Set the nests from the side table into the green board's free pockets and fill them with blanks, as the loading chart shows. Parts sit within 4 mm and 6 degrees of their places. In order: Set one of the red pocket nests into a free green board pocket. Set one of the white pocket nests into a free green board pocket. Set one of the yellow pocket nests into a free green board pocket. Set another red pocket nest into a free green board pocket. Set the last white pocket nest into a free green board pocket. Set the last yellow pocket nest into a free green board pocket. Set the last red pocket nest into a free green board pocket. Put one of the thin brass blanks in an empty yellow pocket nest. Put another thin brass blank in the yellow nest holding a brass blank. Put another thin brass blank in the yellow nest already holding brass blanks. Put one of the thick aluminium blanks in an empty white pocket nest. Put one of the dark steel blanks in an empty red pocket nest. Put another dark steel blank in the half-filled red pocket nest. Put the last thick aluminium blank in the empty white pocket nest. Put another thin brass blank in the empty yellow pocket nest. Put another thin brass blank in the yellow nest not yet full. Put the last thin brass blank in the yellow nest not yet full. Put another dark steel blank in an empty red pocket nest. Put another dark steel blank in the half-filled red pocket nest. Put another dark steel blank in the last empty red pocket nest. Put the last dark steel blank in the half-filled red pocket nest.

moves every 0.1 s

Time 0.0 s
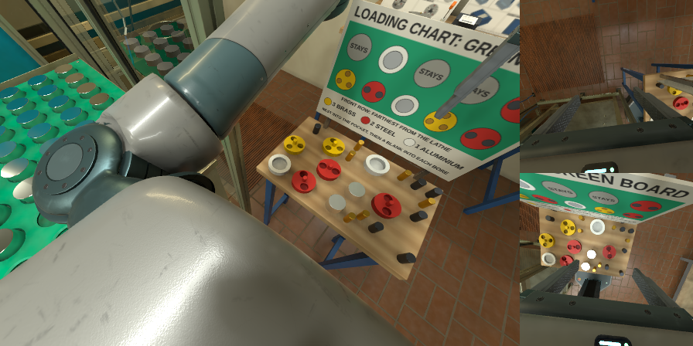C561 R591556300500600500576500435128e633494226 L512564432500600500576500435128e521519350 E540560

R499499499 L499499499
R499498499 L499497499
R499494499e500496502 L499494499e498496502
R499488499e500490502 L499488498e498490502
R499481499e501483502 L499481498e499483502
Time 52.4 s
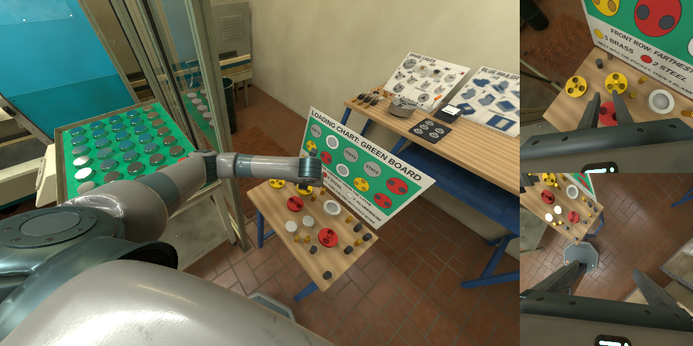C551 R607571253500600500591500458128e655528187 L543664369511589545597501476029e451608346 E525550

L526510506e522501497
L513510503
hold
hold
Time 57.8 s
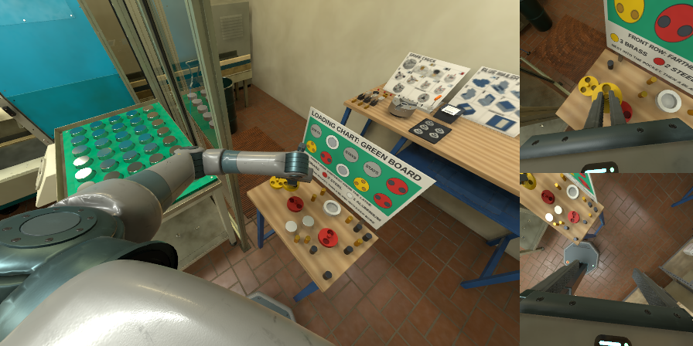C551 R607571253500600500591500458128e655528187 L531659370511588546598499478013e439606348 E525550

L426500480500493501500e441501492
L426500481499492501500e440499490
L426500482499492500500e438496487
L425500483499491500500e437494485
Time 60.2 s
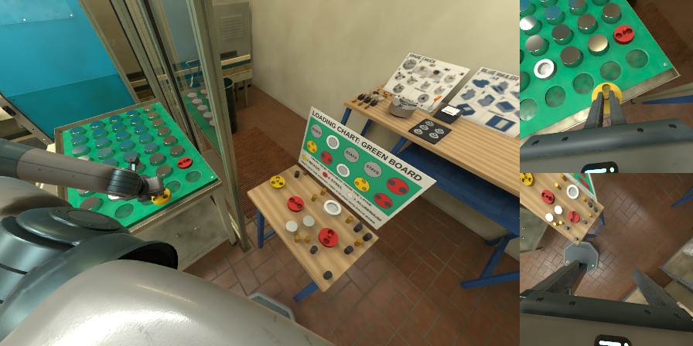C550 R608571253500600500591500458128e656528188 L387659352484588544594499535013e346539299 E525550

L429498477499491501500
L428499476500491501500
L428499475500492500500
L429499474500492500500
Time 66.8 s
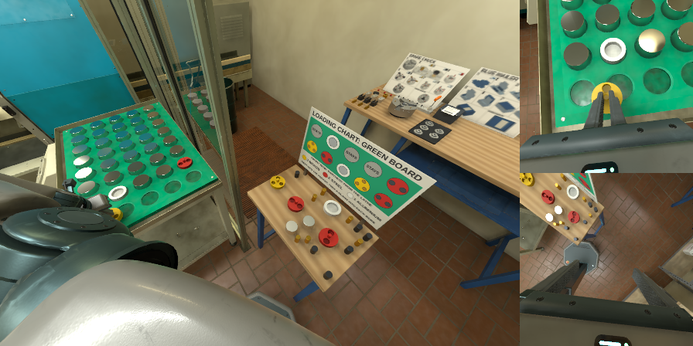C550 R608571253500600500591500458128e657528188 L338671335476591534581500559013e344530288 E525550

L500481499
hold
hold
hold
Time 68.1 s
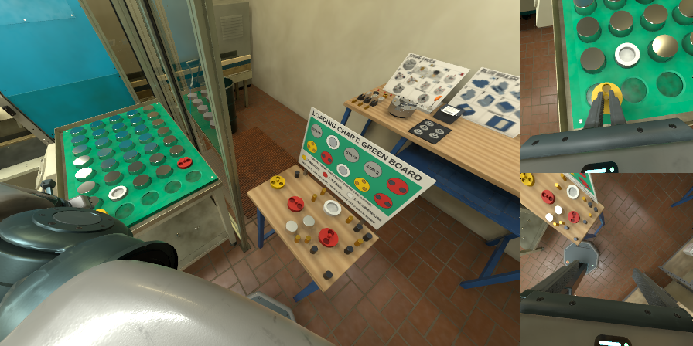C550 R608571253500600500591500458128e657528188 L326668331475591534581500559013e343526282 E525550

L481510492
L490509495
L496506497
hold
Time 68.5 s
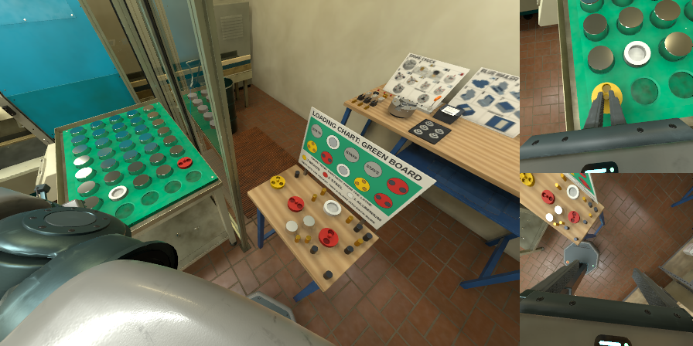C550 R608571254500600500591500458128e657528188 L321671330475591534581500559013e342529281 E525550

hold
hold
hold
L500501499
L499503500
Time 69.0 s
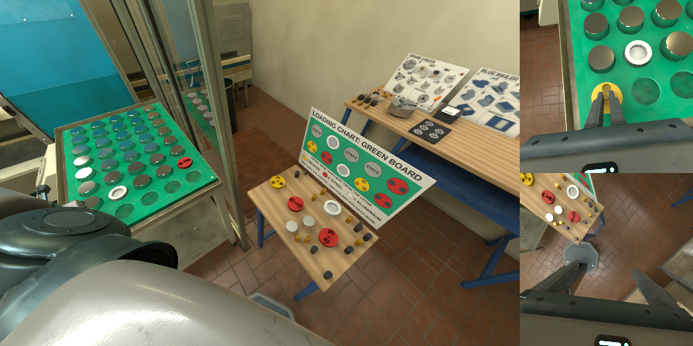C550 R608571253500600500591500458128e657528188 L320672329475591534581500559013e342530281 E525550

L499506500500501500500
L499506500
L499505499
L499504498
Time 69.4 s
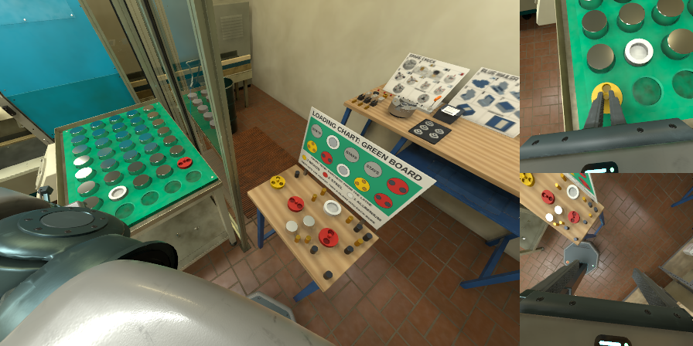C550 R608571254500600500591500458128e657528188 L320674330475591534581500558013e342532282 E525550

L499504498
L500504499
L501505499
L501506499
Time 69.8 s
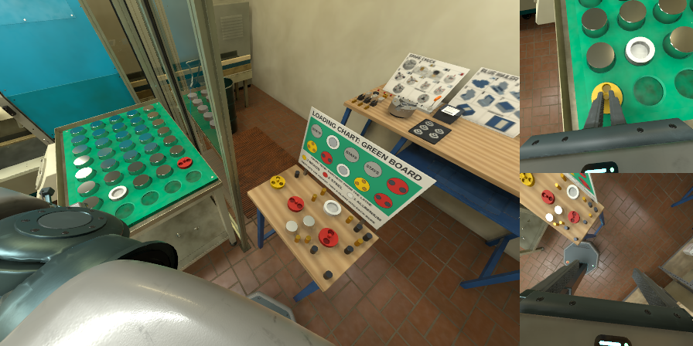C550 R608571254500600500591500458128e657528188 L320676330475591534581500558013e341534282 E525550

L501506499
L500505499501498500500
L500503498501492500500
L499500498500485500500
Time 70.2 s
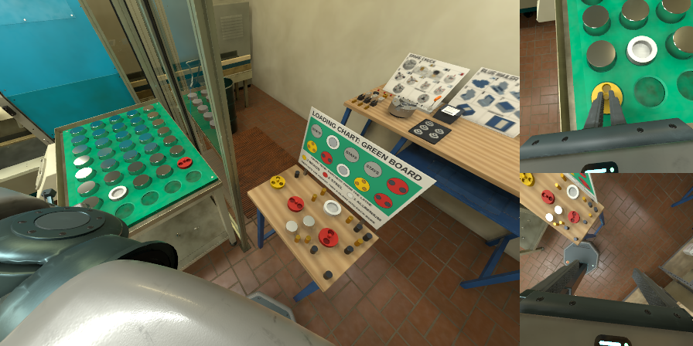C550 R608571253500600500591500458128e657528188 L320678330474591534579500562013e341536283 E525550

L500500498500483500500
L500501499500485500500
L501500499500494500500
L501500499500502500500
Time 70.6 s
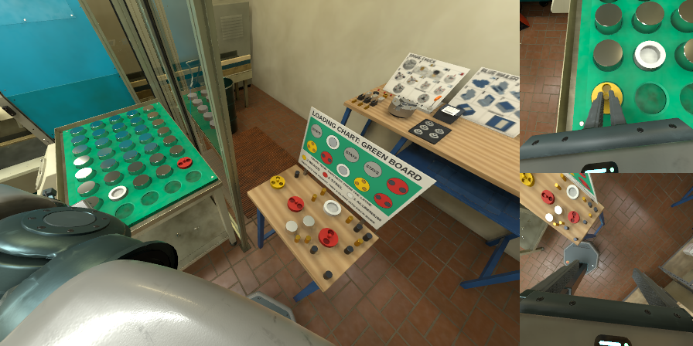C550 R608571253500600500591500458128e656528188 L319678330470591529570500572013e342535286 E525550

hold
hold
hold
L500500499500501500500
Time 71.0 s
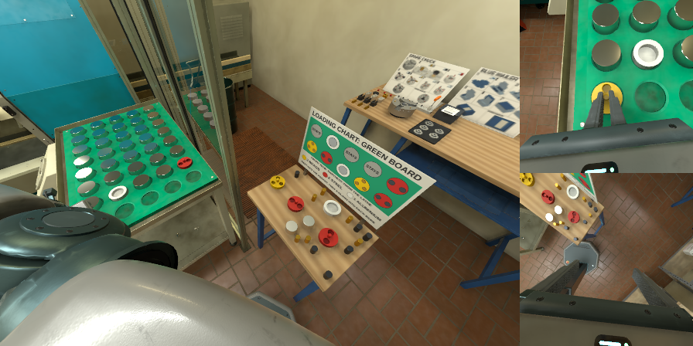C550 R608571253500600500591500458128e657528188 L320678330471591530572500569013e342535286 E525550

hold
hold
hold
L500501499500500500514
L500501499500500500509
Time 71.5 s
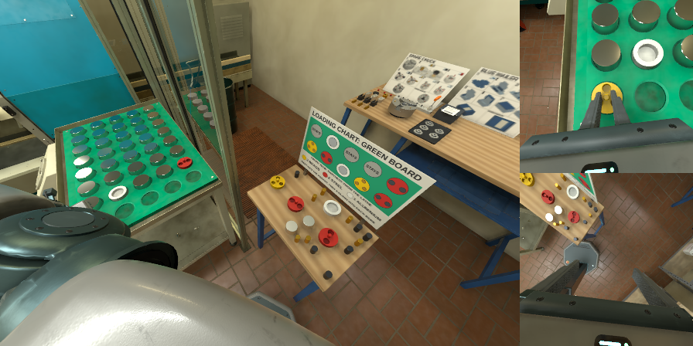C550 R608571253500600500591500458128e656528188 L320678330471591531572500569022e342535285 E525550

hold
hold
L500496498
L500491498
L501483498
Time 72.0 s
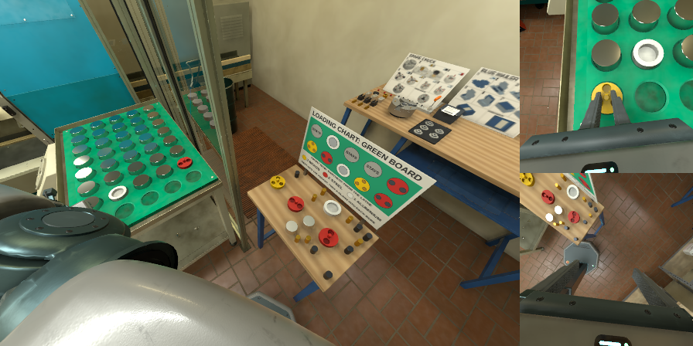C550 R608571253500600500591500458128e657528188 L320678330471591530572500569022e342535285 E525550

L501474499
L506468501
L515468504500501500500e506470499
L529473508500504499500e507475504
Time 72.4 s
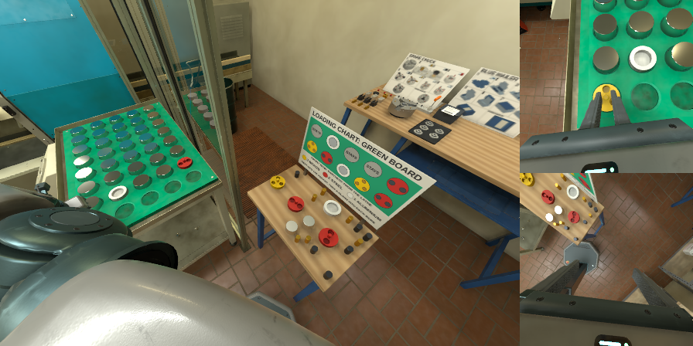C550 R608571253500600500591500458128e657528188 L321669330471591530572500569022e343527283 E525550

L545481513499507499500
L557487516499511498500
L566493519498513498500
L571497519498515498506
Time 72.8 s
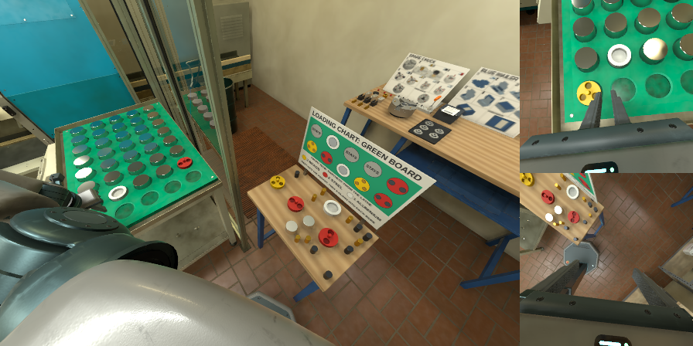C550 R608571254500600500591500458128e656528188 L337664335475591532579500562022e345522287 E525550

L574499519498516498500
L574499519498517498500
L575499518497517498500
L575499517497517498500
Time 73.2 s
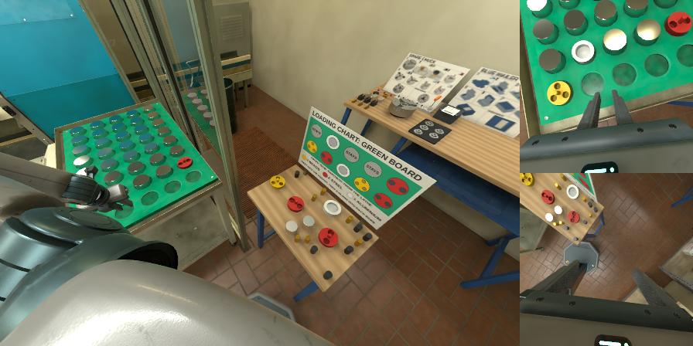C550 R608571253500600500591500458128e656528188 L358664341482593533587500548028e346525293 E525550

L575499516497518499500
L575500515497518499500
L575499514497519499500
L575499512497519498500
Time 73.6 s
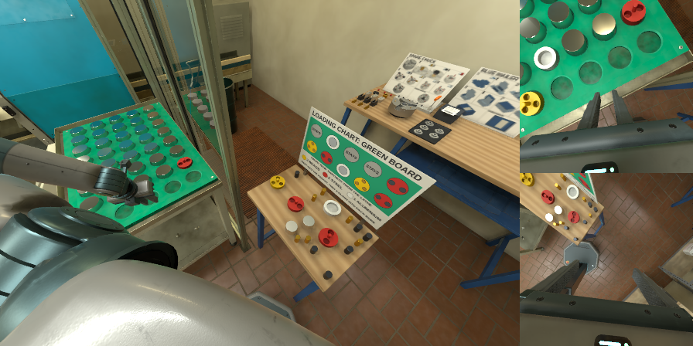C550 R608571253500600500591500458128e656528188 L382664347489594532595501530028e347533299 E525550

L576499510497519499500
L576499509496519499500
L577499507496520499500
L576499505496520499500
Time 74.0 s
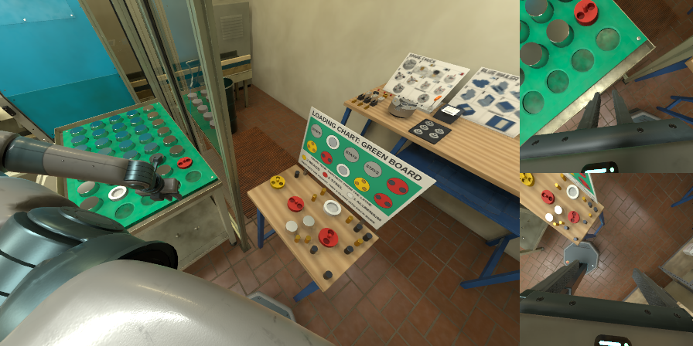C550 R608571253500600500591500458128e656528188 L410664351498596529600500507028e349548306 E525550

L576499502496521500500
L576499500496521500500
L577499497496521500500
L576499493497521501500
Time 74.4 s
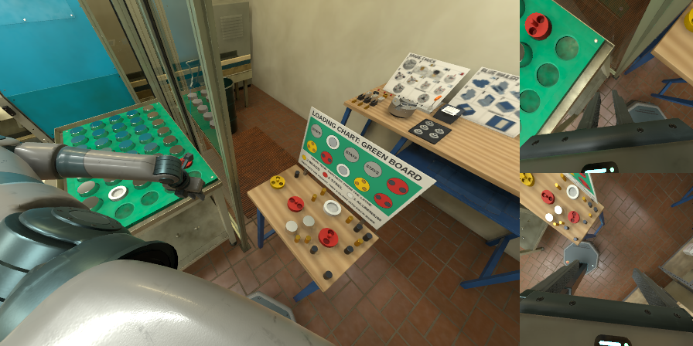C550 R608571253500600500591500458128e656528188 L434664351504597524599500483028e355569313 E525550

L576499490497521501500
L575499486497522501500e550558534
L574499484496522501500
L573499481496522502500
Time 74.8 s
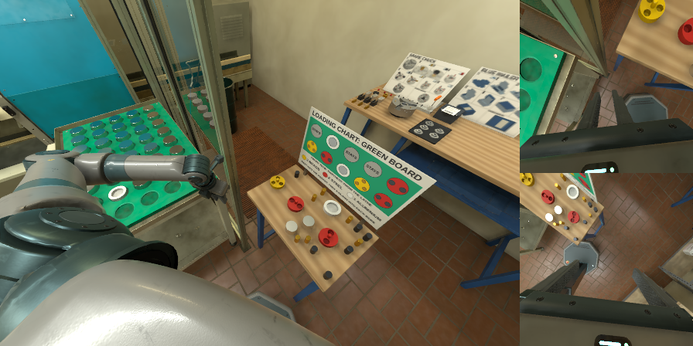C551 R608571253500600500591500458128e656528188 L458664347508598519592500460028e369589324 E525550

L573499480496522502500
L573499479497522502500
L572499478497522502500
L572499477497522503500
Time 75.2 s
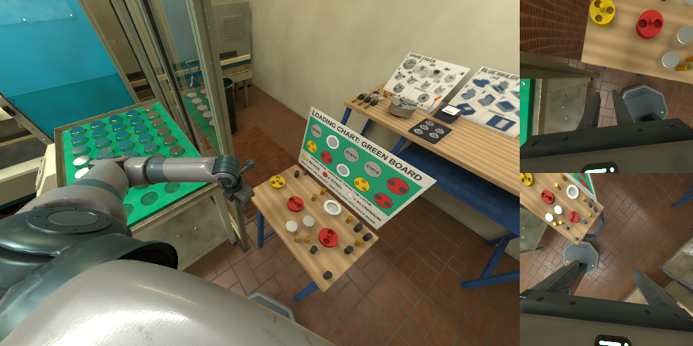C551 R608571253500600500591500458128e656528188 L482664341510599513579500439028e391603334 E525550

L571499477497522503500
L571498476497521503500
L571499476497521503500e582514519
L571498476498521503500
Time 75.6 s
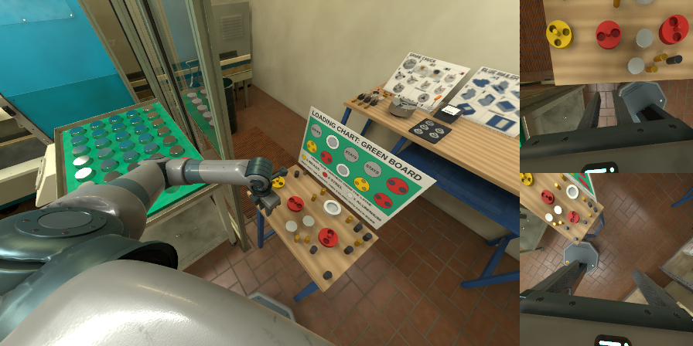C551 R607571253500600500591500458128e656528188 L505664334508599507563500422028e416611341 E525550

L570499477498521503500
L570499477498521503500
L569499477498521503500
L570498478499520503500
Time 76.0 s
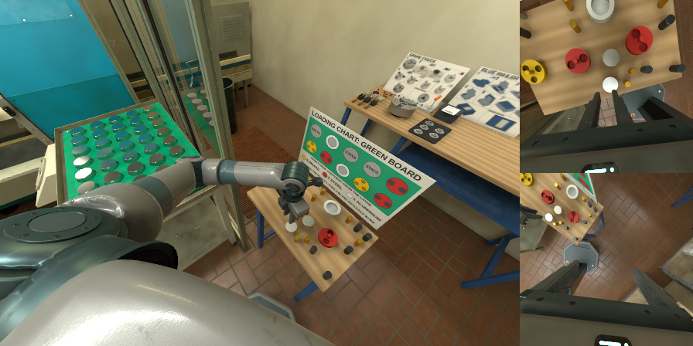C551 R607571253500600500591500458128e656528187 L525665328506600503545500411028e443613344 E525550

L569498478499519503500
L569499478499518503500
L568500479499518503500
L562503481500515502500
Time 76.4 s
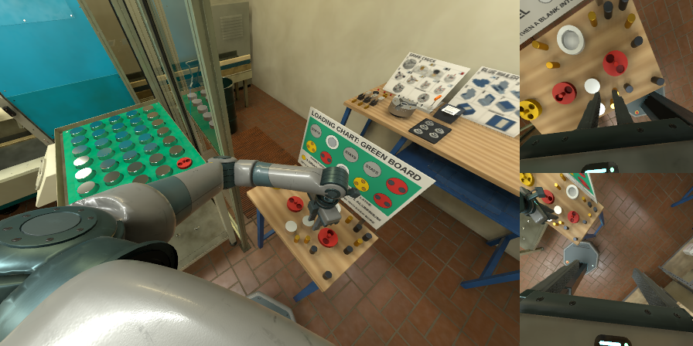C551 R607571253500600500591500458128e655528188 L550665320501600500523500403028e468611342 E525550

L554506484500512501500
L540509488
L525511493
L512510496
